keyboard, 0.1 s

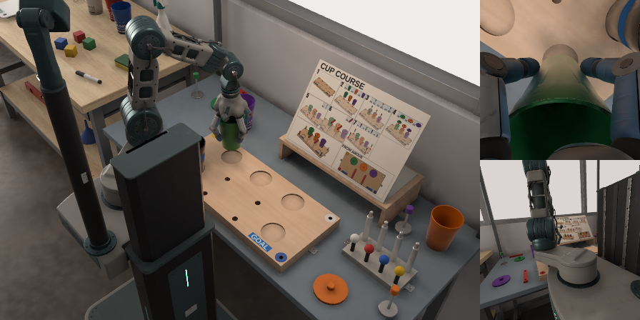R -33 1109 1349, 0 100 0, -58 0 82, 75, tips 0 -47 157, 47 0 157, 0 47 157, -47 0 158. Base. Camera 1226, 0 68 74, 100 0 0

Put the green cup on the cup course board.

> f4 w1 x3 thumb 0 1 0 index -2 -1 -1 middle 1 -3 -1 ring 3 -1 -1
